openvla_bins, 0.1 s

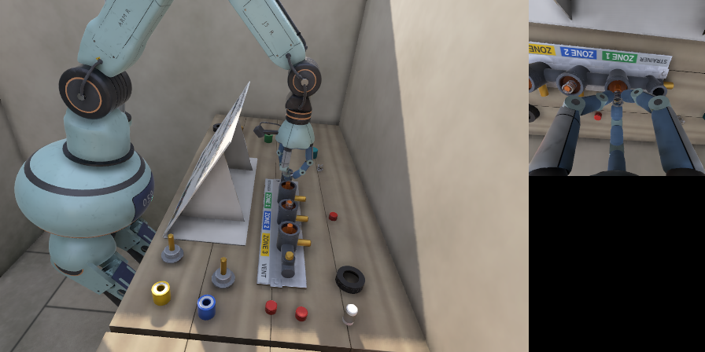R 67 -7 812, -8 84 53, 46 -44 77, 13, tips 0 -13 146, 13 8 146, -12 7 146. Base. Camera 521, 8 -84 -53

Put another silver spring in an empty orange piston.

128 129 129 128 128 128 0 128 128 128 128 128 128 128 128 128 128 128 128
